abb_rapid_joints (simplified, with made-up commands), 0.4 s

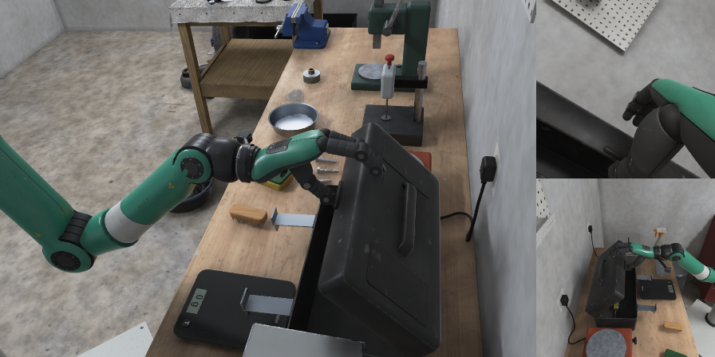R joints 34 14 116 -16 -42 12, 646 -423 300, 55 -56 -62, 43 -44 79, 77, tips 21 9 154, 30 106 155, 6 106 155. Camera 263 -901 832, 33 70 -64, 86 -50 -10
MoveAbsJ [34.5,13.9,116.0,-16.1,-42.2,12.3], v10, fine, tool0;
g_MoveTo 76.7;
Set_thumb [21.2,8.9,153.5];
Set_index [30.3,105.7,154.7];
Set_middle [6.1,106.3,154.6];

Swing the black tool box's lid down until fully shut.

MoveAbsJ [33.8,7.6,117.6,-17.2,-41.7,14.1], v200, fine, tool0;
g_MoveTo 74.4;
Set_thumb [21.2,11.8,154.1];
Set_index [30.3,105.9,154.7];
Set_middle [6.1,105.6,154.6];
